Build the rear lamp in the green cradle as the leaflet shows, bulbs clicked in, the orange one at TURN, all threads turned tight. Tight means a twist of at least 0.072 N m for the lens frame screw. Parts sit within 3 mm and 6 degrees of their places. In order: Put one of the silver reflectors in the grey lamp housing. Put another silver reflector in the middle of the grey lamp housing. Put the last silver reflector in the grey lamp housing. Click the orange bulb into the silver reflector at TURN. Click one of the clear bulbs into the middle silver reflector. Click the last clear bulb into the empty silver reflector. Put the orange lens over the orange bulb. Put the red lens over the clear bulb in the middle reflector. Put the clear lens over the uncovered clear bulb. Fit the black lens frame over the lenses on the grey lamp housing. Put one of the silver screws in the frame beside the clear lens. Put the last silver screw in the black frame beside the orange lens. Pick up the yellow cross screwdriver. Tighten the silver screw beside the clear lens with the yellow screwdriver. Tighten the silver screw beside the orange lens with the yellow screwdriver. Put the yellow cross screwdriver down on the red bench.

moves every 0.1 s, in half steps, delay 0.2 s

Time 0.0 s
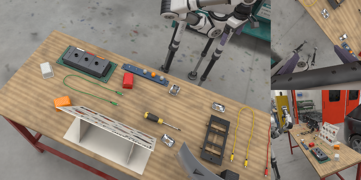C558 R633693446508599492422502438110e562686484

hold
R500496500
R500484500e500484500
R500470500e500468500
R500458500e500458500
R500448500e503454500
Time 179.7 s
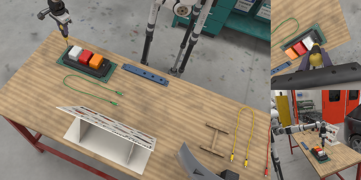C558 R428721469501600501440500580031e498679523

R497504500501608501500
R499504501500608503500
R499504501500608503500
R499504499501610501500
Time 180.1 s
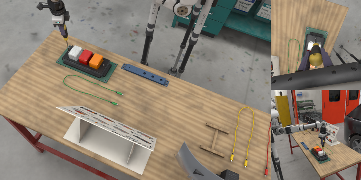C558 R428721469501600500515500599031e499678523

R499504499501610501500
R500504500501608501500e499504504
R499504501501608501500
R499504501501608501500
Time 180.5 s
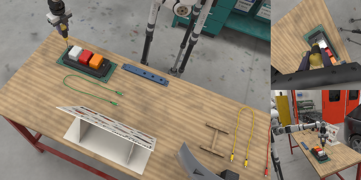C558 R428721469501600500575500566031e499677523

R499506501501610501500
R499506501501610501500
R499504501501602501500
R500504500500564500500
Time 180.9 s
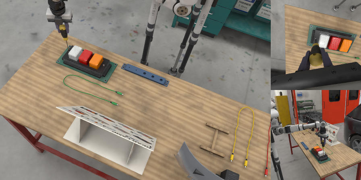C558 R428721469500600499600500492031e499677524

R500504500500524500500
hold
hold
R499498499
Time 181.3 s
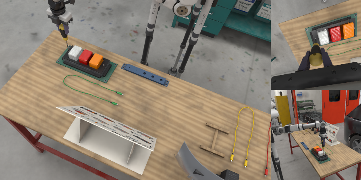C558 R428721469500600499590500455031e500676524

R499492499501494499500
R500494500501456499500
R501498501500416500500
R500500500500398500500
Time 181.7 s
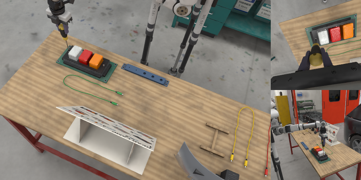C558 R428721469500600500592499461031e500676523

R500500500500394500500
R500500500499394499500
R500500500499394499500
R500500500499394499500
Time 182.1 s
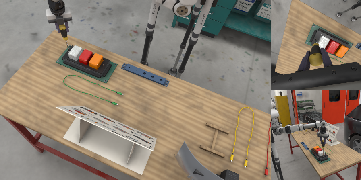C558 R428721469500600500594500535031e499677523

R500500500500394500500
R500498500500394500500
R500498500500392500500
R500500500499392499500
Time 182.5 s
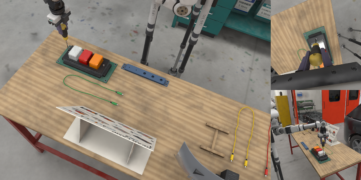C558 R428721469501600500531500595031e499679523

R500500500499394499500
R500500500499394499500
R500500500500394500500
R500500500500394500500
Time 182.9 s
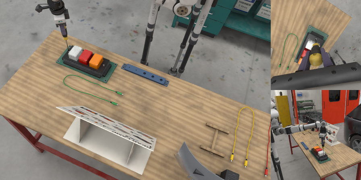C558 R428721469501600500463500593031e498679523

R500500500500394500500
R500500500499392499500
R500500500499392499500
R500500500499394499500
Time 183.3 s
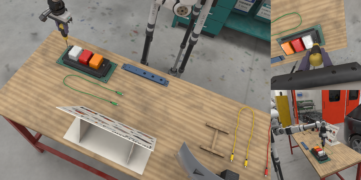C558 R428721469500600501404500528031e498680523

R500500500500394500500
R500498500500394500500
R500498500500394500500
R500500500500394497500
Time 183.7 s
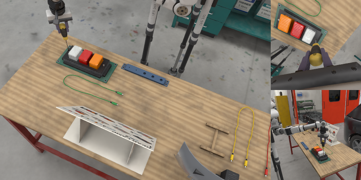C558 R428721469500600501409500460031e498681523

R500502500500400497500
R500506500500438500500
R500508500500484500500
R500506500500540500500
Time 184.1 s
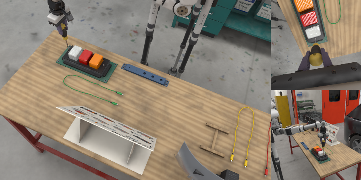C558 R428721469500600500459500409031e498682523

R500504500500584500500
R500504500500604500500
R500504500500608500500
R501504499501610501500
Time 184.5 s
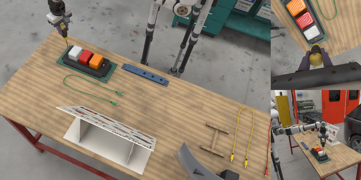C558 R428722470500600501429501430031e498682523

R501504499501610501500
R499504499499608501500
R499504499499608501500
R499504499501610501500
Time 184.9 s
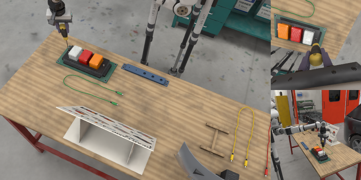C558 R428722470501600501401500512031e498681523

R499504499501608501500
R500504500500608503500
R500504500500610503500
R499504499500610503500
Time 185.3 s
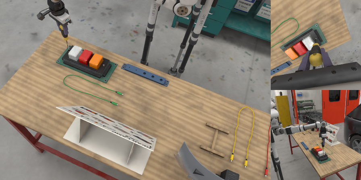C558 R428722469501600501431500573031e498680522

R497504500501608501500
R497504500501608501500
R499504501501608501500
R500504500500610503500
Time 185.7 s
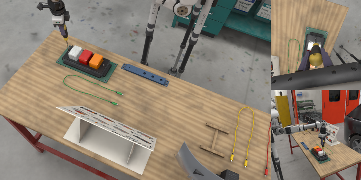C558 R428722469501600500505500600031e499679523

R500504500501610501500
R497504500501608501500
R497504500501608501500
R499504501501608501500
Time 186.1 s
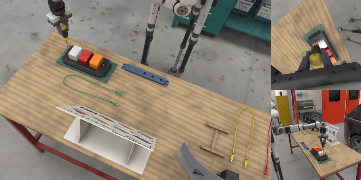C558 R428722469501600499575500566031e499678523

R500504500501610501500
R500504500501610501500
R500504500501602501500e497502500
R499504501501564499500
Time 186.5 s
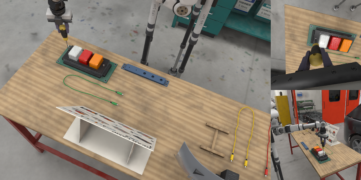C558 R428722469500600499600500492031e499676524

R499504501501524499500
R500504500
hold
hold
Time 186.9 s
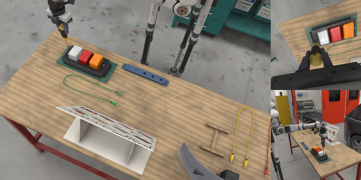C558 R428722469500600499589500455031e499676523

R500498500500500500500
R500492500500492500500
R500492500500456500500
R500498500500416500500
R500502500500398500500
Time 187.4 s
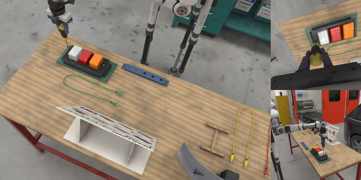C558 R428721469500600499592500461031e499676523

R500500500500394500500
R500498500499394499500
R500500500499394499500
R500500500500394500500
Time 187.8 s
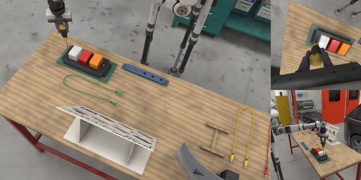C558 R428721469500600500597500526031e499677523

R500500500500394500500
R500498500500394500500
R500500500500392500500
R500500500500392500500
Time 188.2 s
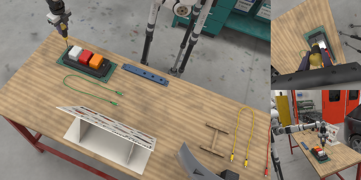C558 R428721469501600500541500591031e499679523

R500500500499394499500
R500500500500394497500
R501500501501394499500
R500500500500394500500
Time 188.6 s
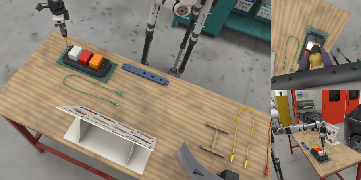C558 R428721469501600500472500596031e498680523

R500500500499394499500
R500498500499392499500
R500498500499392499500
R500500500499394499500
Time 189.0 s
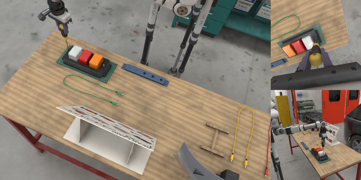C558 R428721469501600501407500538031e498681523

R500500500500394500500
R500500500500394500500
R500498500499394499500
R500498500499394499500
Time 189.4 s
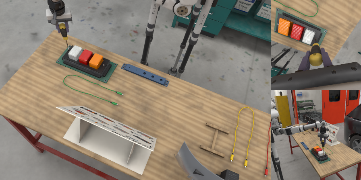C558 R428721469500600501405500469031e498681523

R500500500500400500500
R500506500500438500500
R500510500500486500500
R500508500500540500500
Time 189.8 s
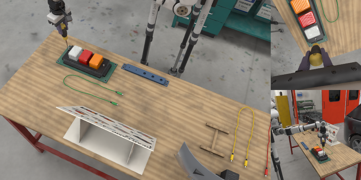C558 R428721469499600500454500411031e498682523

R500504500500584500500
R499504499500604500500
R499504499500608500500
R500504500500608500500
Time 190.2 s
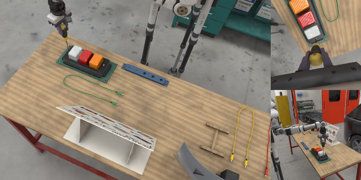C558 R428722470500600501436500423031e498682523

R501504499500608503500
R501504499500608503500
R499504499500608500500
R497504500500610500500
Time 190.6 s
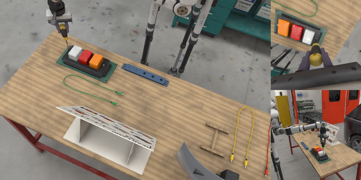C558 R428722469500600501400500502031e498681523

R499504499500610503500
R500504500500608503500
R499504499500608503500
R499504499501608501500
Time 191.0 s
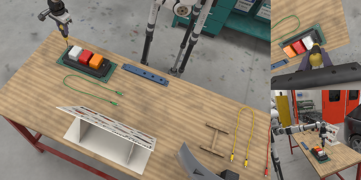C558 R428722469501600501425500566031e498680523

R499504499501608501500
R500504500500610503500
R499504501500610503500
R497504500501608501500
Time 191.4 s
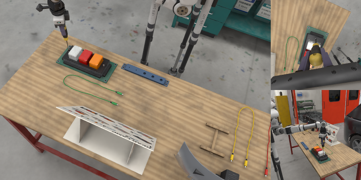C558 R428722469501600500495500600031e498679522

R497504500501608501500
R500504500501608501500
R499504501501610501500
R499504501501610501500
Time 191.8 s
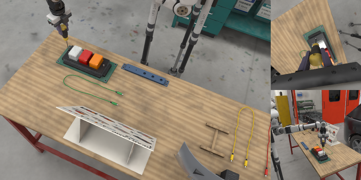C558 R428722469501600499575500566031e499678523

R499504501501608501500
R500504500501608501500e499500501
R500504500501602501500
R500504500500564500500
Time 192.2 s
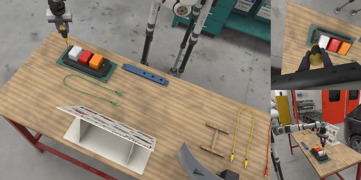C558 R428722469500600499600500502031e499676524

R499504501500524500500
hold
hold
R500498500
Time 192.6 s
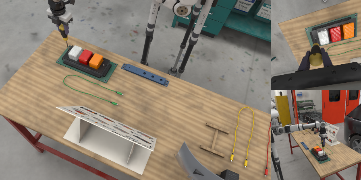C558 R428722469500600499590500456031e499676524

R500494500501494499500
R500494500501456499500
R500496500500416500500
R500500500500398500500
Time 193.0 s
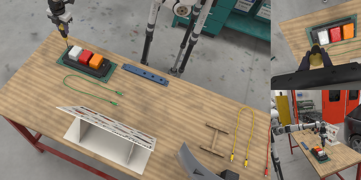C558 R428721469500600500595499468031e499676523

R500500500500394500500
R500500500499394499500
R500500500499394499500
R500500500500394500500
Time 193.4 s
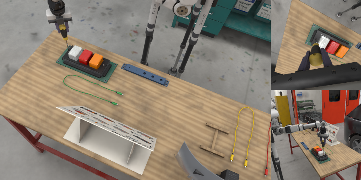C558 R428721469501600500590500544031e499678523

R500498500500394500500
R500498500499394499500
R500500500499392499500
R500500500500392500500
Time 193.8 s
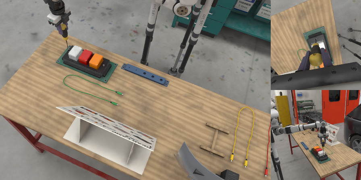C558 R428721469501600500541500591031e499679523

R500500500500394500500
R500500500499394499500
R500500500499394499500
R500500500500394500500
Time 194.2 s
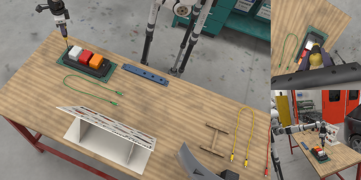C558 R428721469501600500453500588031e498680523

R500500500500394500500
R500500500499394499500
R500500500499392499500
R500500500499392499500
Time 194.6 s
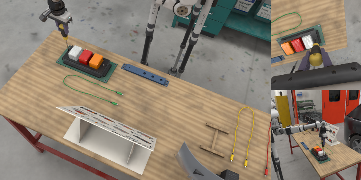C558 R428721469500600501404500528031e498681523

R500498500500394500500
R500498500500394500500
R500500500500394500500
R500500500500394497500
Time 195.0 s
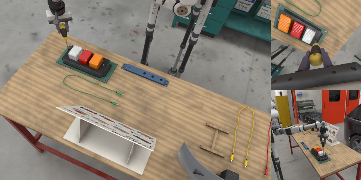C558 R428721469500600501408500460031e498681523

R500500500500400497500
R500506500500438500500
R500510500500486500500
R500506500500540500500
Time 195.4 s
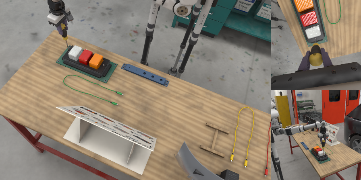C558 R428722469500600501462500408031e498682523

R500504500500584500500
R500504500500604500500
R500504500500608500500
R500504497501608501500
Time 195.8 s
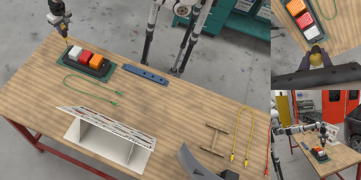C558 R428722470500600501429501430031e498682523

R500504497501608501500
R500504500500608503500
R500504500499610501500
R499504499499610501500
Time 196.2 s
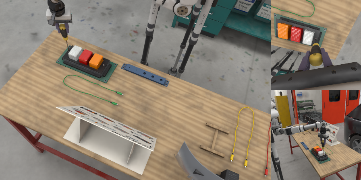C558 R428722469501600501400501502031e498681522

R499504499501608501500
R499504499501608501500
R499504499500608503500
R499504499500608503500
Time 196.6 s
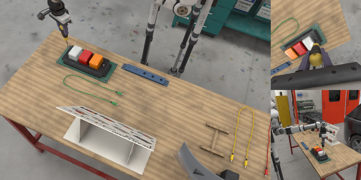C558 R428722469501600501432500573031e498680522

R499504499500608503500
R499504499500610503500
R497504500501610501500
R497504500501608501500
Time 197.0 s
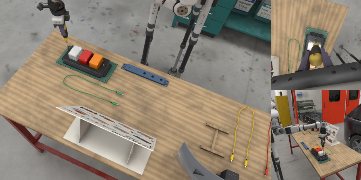C558 R428722469501600500505500600031e498679523

R500504500501608501500
R500504500501608501500e502502507
R499504501501608501500
R499504501501610501500
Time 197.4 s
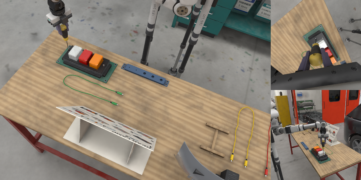C558 R428722469501600499581500558031e499678523

R499504501501610501500
R500504500501608501500
R500504500501600501500
R500504500500564500500
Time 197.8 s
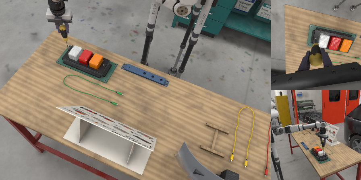C558 R428722469500600499600500492031e499678524

R500504500500526500500
hold
hold
R499498499
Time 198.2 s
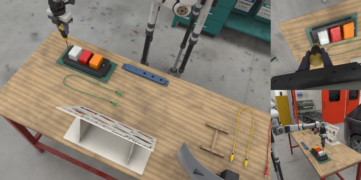C558 R428722469500600499589500455031e499676524

R499492499501492499500
R500492500500456500500
R500496500500416500500
R501500501500398500500
